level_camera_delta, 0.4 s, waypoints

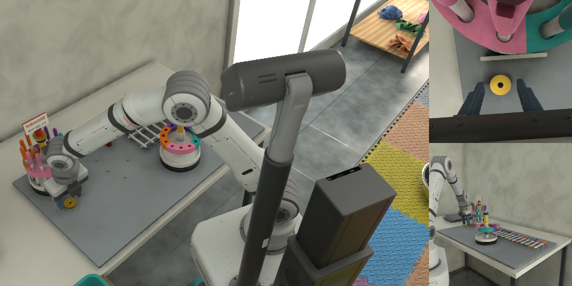R -363 994 741, -13 99 11, 64 0 77, 51. Base. Camera 1033, 4 70 71, 100 -6 0

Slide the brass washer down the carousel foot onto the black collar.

R500514500500500500500 B500500500
